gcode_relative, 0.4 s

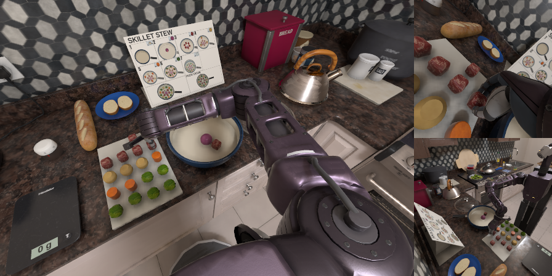R 541 -39 45, 0 0 -100, 100 6 0, 25, tips 13 20 104, 20 58 105, 6 58 105, -9 34 53, -18 33 48. Base. Camera 117 -39 541, 54 -31 -79, -50 -87 0

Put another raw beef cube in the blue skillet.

G91 G1 X-10.6 Y-39.6 Z55.6 A-0.3 B0.3 C-3.0 S10.2
M100 (ring) 0.1 0.0 -1.3
M100 (little) 0.5 0.0 -1.6
